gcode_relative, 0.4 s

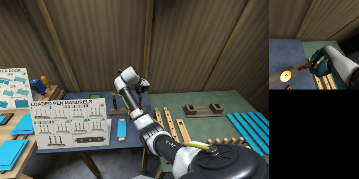R 537 -405 1008, 0 1 -100, 23 -97 -1, 17, tips 15 30 124, 24 62 126, 6 61 125, -9 40 61, -21 40 55. Base. Head -33 41. Camera 63 -50 1557, 63 -41 -67, -55 -84 0

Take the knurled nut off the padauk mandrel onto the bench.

G91 G1 X-0.1 Y0.0 Z0.1 A-0.2 B-0.2 C43.6 S1.8
M100 (thumb) 0.4 3.3 -1.2
M100 (index) -0.7 -1.5 -0.9
M100 (middle) 0.1 -1.6 -0.1
M100 (ring) -0.9 0.8 -3.1
M100 (little) -0.9 1.1 -2.8
